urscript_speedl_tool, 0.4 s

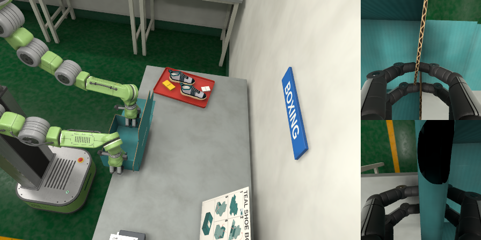R -228 1192 559, 1 100 0, 14 0 99, 6, tips 18 -6 124, 18 16 126, -18 16 126, -18 -5 127. L -183 1160 820, 2 100 0, 13 0 99, 0, tips 18 0 138, 18 -14 136, -18 -7 130, -18 7 130. Base. Camera 2014, 6 80 59, 100 -7 0

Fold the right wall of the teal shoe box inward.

speedl(in_tool([0.004, -0.001, 0.014, 0.00, 0.00, 0.00]), a=5) # right
rq_move(242) # right
set_thumb([0.000, -0.009, 0.002]) # right
set_index([0.000, 0.045, 0.025]) # right
set_middle([0.000, 0.045, 0.025]) # right
set_ring([0.000, -0.061, 0.042]) # right
speedl(in_tool([0.000, 0.000, 0.000, 0.00, 0.00, 0.00]), a=5) # left
rq_move(255) # left
set_thumb([0.000, 0.000, 0.000]) # left
set_index([0.000, 0.000, 0.000]) # left
set_middle([0.000, 0.000, 0.000]) # left
set_ring([0.000, 0.000, 0.000]) # left
set_base([0.000, 0.000, 0.000])
